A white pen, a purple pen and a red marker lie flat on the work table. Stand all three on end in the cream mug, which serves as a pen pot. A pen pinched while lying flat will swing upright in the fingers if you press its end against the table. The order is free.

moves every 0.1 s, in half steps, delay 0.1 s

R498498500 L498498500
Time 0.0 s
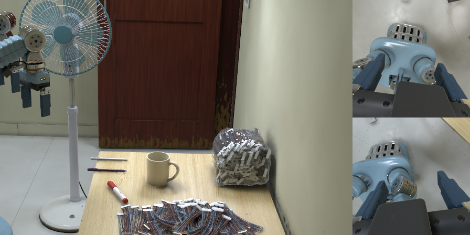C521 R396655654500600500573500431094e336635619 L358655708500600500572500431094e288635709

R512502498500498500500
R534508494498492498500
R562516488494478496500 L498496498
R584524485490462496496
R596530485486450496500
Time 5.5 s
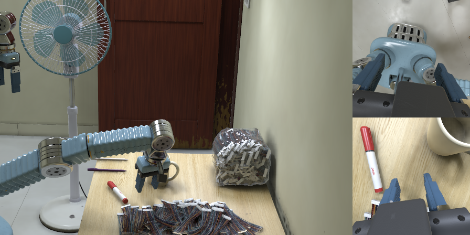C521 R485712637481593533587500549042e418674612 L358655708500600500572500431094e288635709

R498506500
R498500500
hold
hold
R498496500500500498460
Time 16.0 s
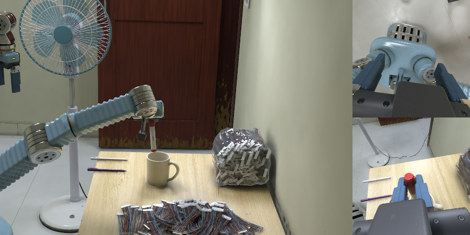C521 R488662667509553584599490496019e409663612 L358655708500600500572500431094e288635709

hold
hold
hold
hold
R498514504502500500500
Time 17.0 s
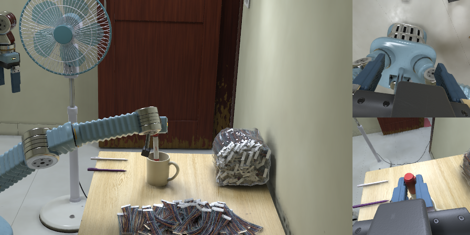C521 R490674670508546588600492495019e409665606 L358655708500600500572500431094e288635709

R498562500
R498548498
R496532498
R496522500
R498510500
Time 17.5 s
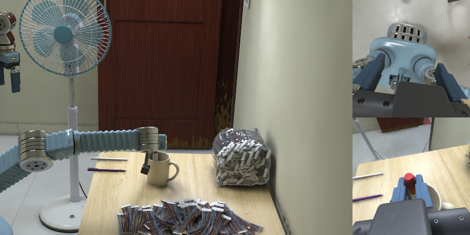C521 R490688669508546588600492495019e407665602 L358655708500600500572500431094e288635709

R498502500500500500521
hold
hold
hold
hold
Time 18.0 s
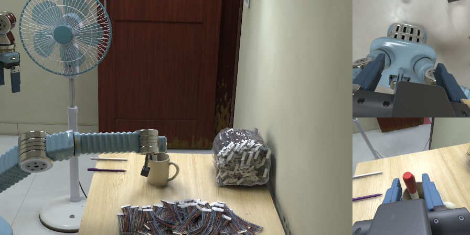C521 R490689670508546588600492495040e407665601 L358655708500600500572500431094e288635709

hold
R492476486
R484454474
R462438470494498490500
R442440476484494480500
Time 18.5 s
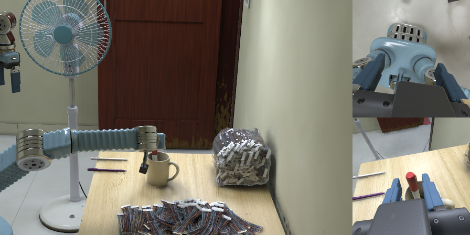C521 R489684666508546588600492495040e405664601 L358655708500600500572500431094e288635709

R434458488472488464500
R438480498464482454505
R442498508460476448500
R442504510456474450509
R438508514454472452500
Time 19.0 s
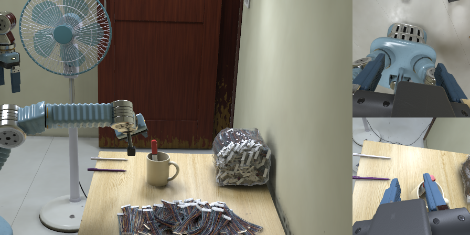C521 R474678665517563576590459514049e388648606 L358655708500600500572500431094e288635709

R436512516454472456505
R436518520454468458500e417458569
R436522520452468462500
R438528522450466466500
R438530522450464468500
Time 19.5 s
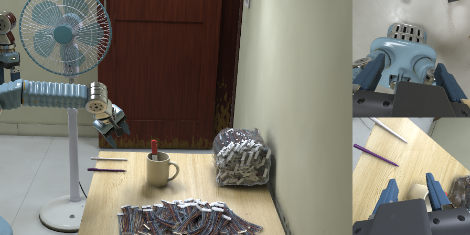C521 R459683670527581552563444554054e367636622 L358655708500600500572500431094e288635709

R440534522450462470500e436490550
R442536522450462474503e440494548
R444540522448460478500e450498546
R450542520446460482500e460500542
R456546516446458484500e468502544
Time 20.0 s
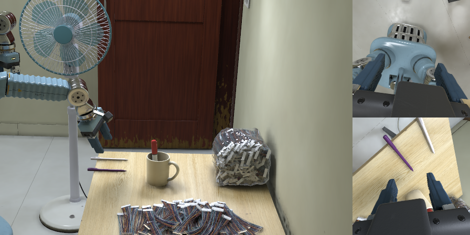C521 R446693675534591525528465590057e351634633 L358655708500600500572500431094e289635709

R460550514448460488500
R466556512458468492500
R472558512470478496500
R482554510484488498500
R492542506
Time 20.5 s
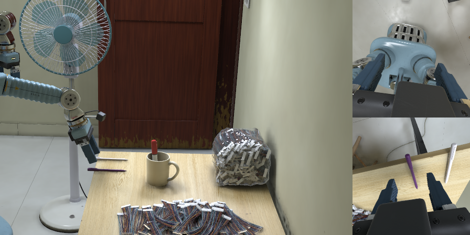C521 R438707679537593501500499600057e346635643 L358655708500600500572500431094e288635709

R496524502
R498506500
hold
hold
hold
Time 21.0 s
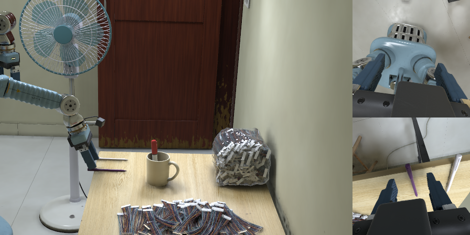C521 R437712679538593500499500600057e346635644 L358655708500600500572500431094e288635709

hold
hold
hold
R500498498
hold
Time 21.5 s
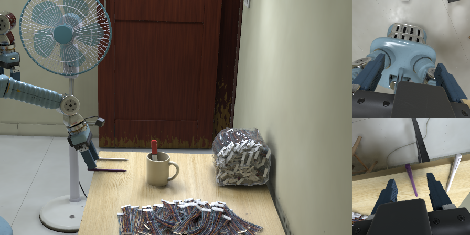C521 R437712679538593501499500600057e346635644 L358655708500600500572500431094e288635709

hold
hold
R498514498500498500477e500500508
R498528496500496500500
R498530496
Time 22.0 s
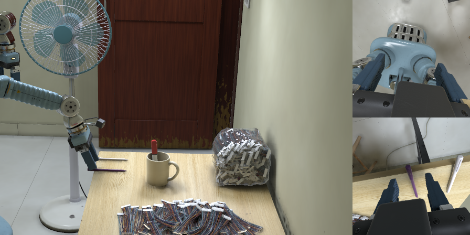C521 R438714679537593501498500600044e347635645 L358655708500600500572500431094e288635709

R498520498
hold
R498502498
hold
R498498498500500500466
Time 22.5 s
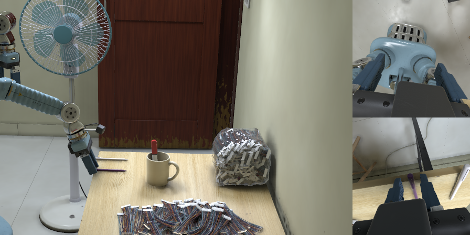C521 R437718678537593501497500600034e348635645 L358655708500600500572500431094e288635709

R498496500
hold
hold
hold
hold
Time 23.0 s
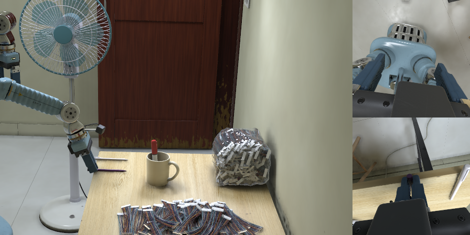C521 R437718678537593501497500600008e348635645 L358655708500600500572500431094e288635709

hold
hold
R500470498
R504442496504502500500
R514410496516510500500e494496472
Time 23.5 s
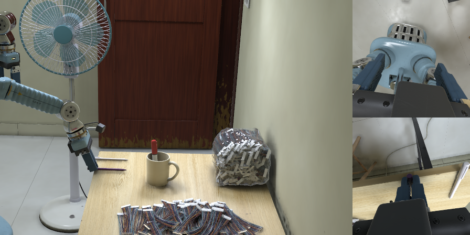C521 R438715678538593501497500600008e348635645 L358655708500600500572500431094e288635709

R524400494530522502500e500496466
R532398492542530506500e512496460
R536406488550536510500e522498456
R542414488554538514500e532498458
R548418486556538516500e540500460
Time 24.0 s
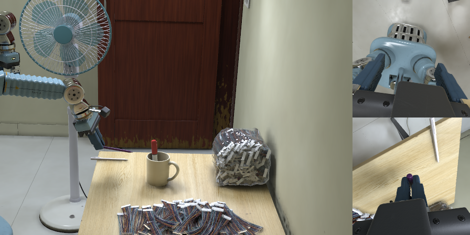C521 R444693676536591522519470594008e348634636 L358655708500600500572500431094e288635709

R552422484556536520500e550502460
R554428482554536524500
R556432480554534528500
R556438480554534530500
R558444478554532534500
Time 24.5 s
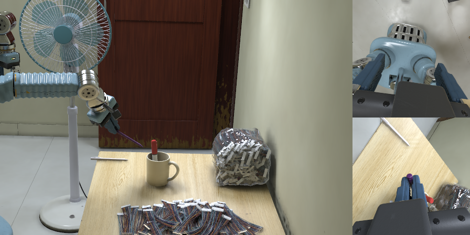C521 R457675672529581551553442562008e361635626 L358655708500600500572500431094e288635709

R558448480554530538500
R558454480554528542500
R554460480552526544500
R552468480550524546500
R550472480550520550500
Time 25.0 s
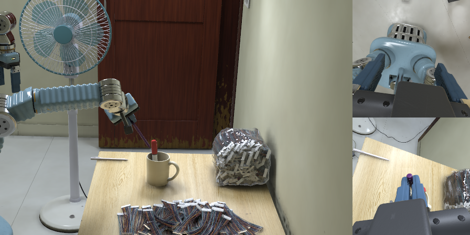C521 R471664667520561577583448520008e380642611 L358655708500600500572500431094e288635709

R548480482548518554500
R546484482546514554500
R544492482536510542500
R538500482522504526500
R524502490510502512500
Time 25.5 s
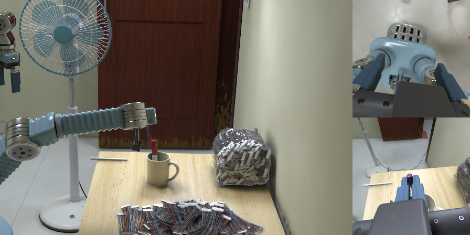C521 R483662662511537592598483496008e398656602 L358655708500600500572500431094e288635709

hold
hold
R496496498
hold
R498506500e502508490
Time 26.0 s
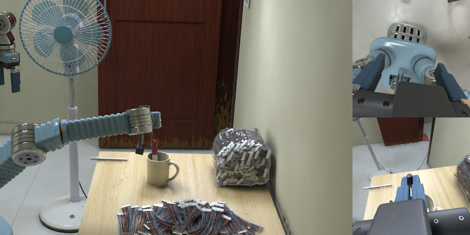C521 R486662661510535593599486495008e402660602 L358655708500600500572500431094e288635709

R498522500e500506486
R498544500
R496560500
R498570500500500500500
R498572500
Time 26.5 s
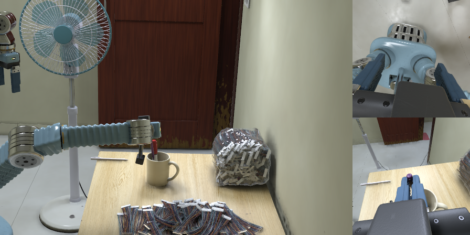C521 R486672661510535593599486495008e401661599 L358655708500600500572500431094e288635709

R498568500
R496556500
R498540500
R498526498
R498514498
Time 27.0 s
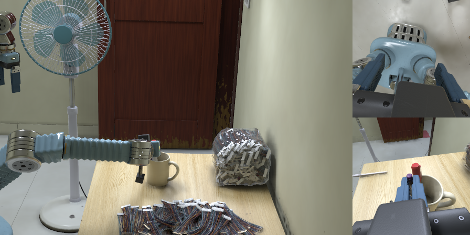C521 R486687661510535593599486495008e401662595 L358655708500600500572500431094e288635709

R496506500
R496500500500500500524
hold
R498496500
hold
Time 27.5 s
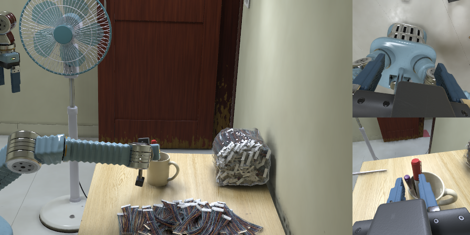C521 R486689661510535593599487495032e401663595 L358655708500600500572500431094e288635709

hold
hold
R494474486
R486452474500500498500
R466430472496500492500
